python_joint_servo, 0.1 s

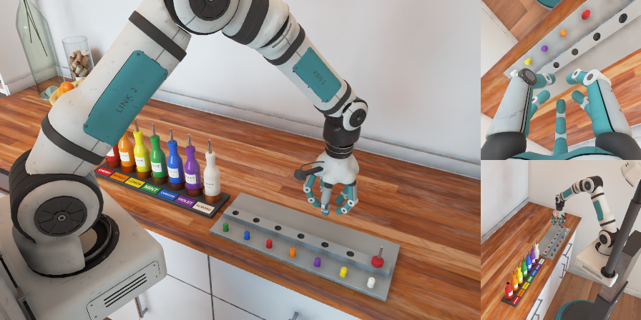R joints 15 37 98 1 45 -34, 600 -142 158, 0 1 -100, 95 33 0, 41, tips 0 -29 147, 27 -9 147, 17 23 147, -17 23 146, -27 -9 147. Torso joints 861. Base. Camera -40 -514 774, 56 60 -57, 73 -69 -1
arm.servo_j([0.262, 0.652, 1.709, 0.009, 0.783, -0.602])
arm.gripper.move(0.041)
arm.move_thumb(0.000, -0.029, 0.147)
arm.move_index(0.027, -0.009, 0.147)
arm.move_middle(0.017, 0.023, 0.147)
arm.move_ring(-0.017, 0.023, 0.146)
arm.move_little(-0.027, -0.009, 0.147)
torso.move(0.861)
base.move(0.000, 0.000, 0.000)

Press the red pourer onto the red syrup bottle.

arm.servo_j([0.337, 0.733, 1.604, 0.003, 0.804, -0.672])
arm.move_index(0.028, -0.009, 0.146)
arm.move_middle(0.017, 0.023, 0.146)
arm.move_little(-0.027, -0.009, 0.146)
